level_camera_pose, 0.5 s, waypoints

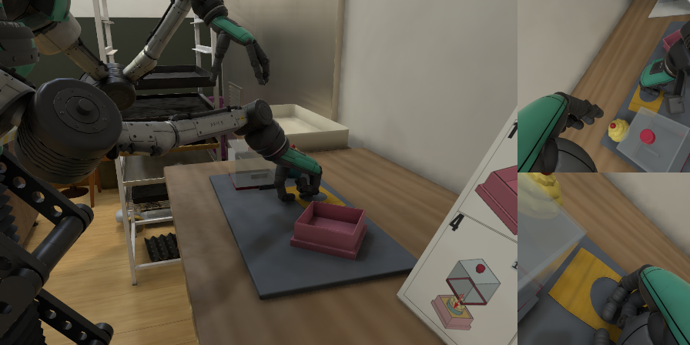R 82 336 740, 4 100 1, 93 -4 37, 3, tips 18 33 106, 19 58 108, 7 44 69, -10 41 61, -21 40 56. L -49 97 894, -3 100 -5, -96 -1 29, 96, tips 15 12 123, 21 -106 124, 4 -106 125, -13 -107 122, -28 -104 102. Base. Camera 341, 0 34 94, 100 1 0
R521584435504600501593496537003t500500500i500500500m500500500r500500500l500500500 L488524473497600495404499529096t500500500i500500500m500500500r500500500l500500500 B500500500

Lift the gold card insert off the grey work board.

R521581435504600501593496537000t500501499i501497499l500500499
